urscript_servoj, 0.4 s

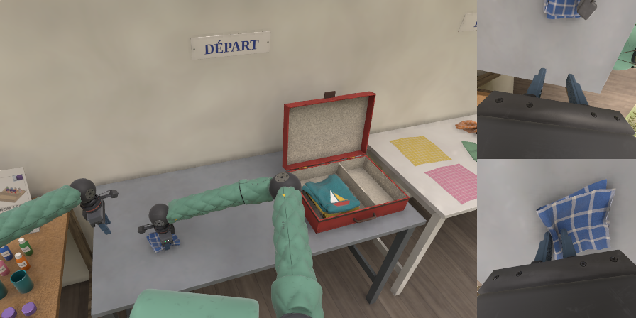R joints 93 31 -109 101 -96 71 -21, 774 -61 13, 7 -1 -100, 100 3 7, 18. L joints 108 39 -113 97 110 -70 -43, 819 142 182, -2 -18 -98, -100 10 0, 41. Torso joints 619. Base. Camera -153 28 1192, 71 -33 -62, -41 -91 1
servoj([1.6241, 0.5453, -1.9057, 1.7681, -1.6669, 1.2423, -0.3604]) # right
rq_move(212) # right
servoj([1.8901, 0.6770, -1.9649, 1.6986, 1.9117, -1.2186, -0.7553]) # left
rq_move(160) # left
set_torso([0.619])
set_base([0.000, 0.000, 0.0000])

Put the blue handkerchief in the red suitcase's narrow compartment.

servoj([1.6215, 0.5407, -1.9039, 1.7543, -1.6621, 1.2428, -0.3699]) # right
rq_move(236) # right
servoj([1.8909, 0.6775, -1.9647, 1.6996, 1.9118, -1.2188, -0.7545]) # left
set_base([0.000, 0.000, 0.0003])
